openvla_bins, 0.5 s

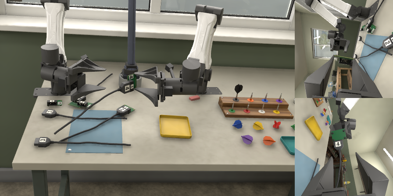R -151 -65 1165, 93 23 -28, 8 -88 -47, 66. L -33 -58 1192, -100 0 -1, -1 90 43, 54. Camera 1500, 8 -87 -49

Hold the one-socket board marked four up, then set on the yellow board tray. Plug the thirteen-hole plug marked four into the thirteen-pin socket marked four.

97 122 126 131 128 128 224 151 137 136 87 117 69 149
